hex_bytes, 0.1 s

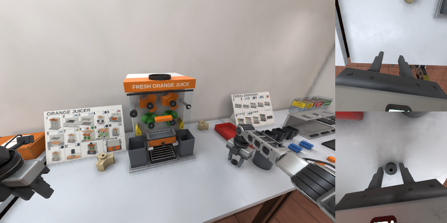R 376 520 451, 1 100 0, 51 -1 -86, 45. L -367 345 188, -1 99 15, 100 0 9, 42. Base. Camera 537, 0 42 91, 100 0 0

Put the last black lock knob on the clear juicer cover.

805803801800800800F518008008008008008009F3800800800
